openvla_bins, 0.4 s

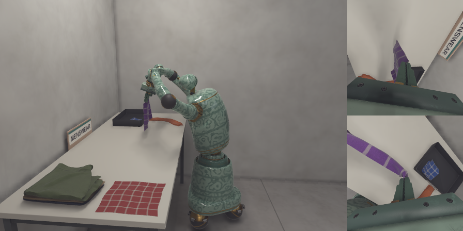R -184 -168 2054, -34 90 26, -71 -43 56, 2. L -198 -111 1842, -30 83 46, -94 -35 2, 2. Base. Camera 1436, 0 -97 -25

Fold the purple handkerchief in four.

128 132 129 128 128 128 2 127 132 129 128 128 128 0 128 128 128
